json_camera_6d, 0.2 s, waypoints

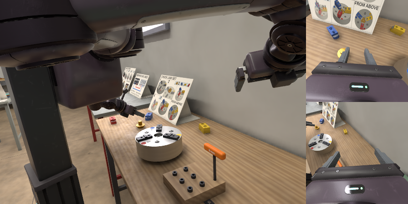R 271 -49 462, 27 30 92, 96 -17 -23, 110. L -76 72 1103, 71 36 61, 61 14 -78, 46. Base. Camera 1232, -10 -96 -26
{"right": {"position": [0.271, -0.049, 0.462], "rotation": [-0.086, -0.939, 0.334, 0.960, -0.168, -0.225], "gripper": 0.110}, "left": {"position": [-0.076, 0.072, 1.103], "rotation": [0.365, -0.923, 0.121, 0.607, 0.138, -0.783], "gripper": 0.046}, "base": [0.000, 0.000, 0.000]}

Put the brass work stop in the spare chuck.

{"right": {"position": [0.271, -0.048, 0.462], "rotation": [-0.087, -0.939, 0.334, 0.959, -0.169, -0.226], "gripper": 0.110}, "left": {"position": [-0.092, 0.072, 1.146], "rotation": [0.278, -0.938, 0.207, 0.766, 0.086, -0.637], "gripper": 0.046}, "base": [0.000, 0.000, 0.000]}
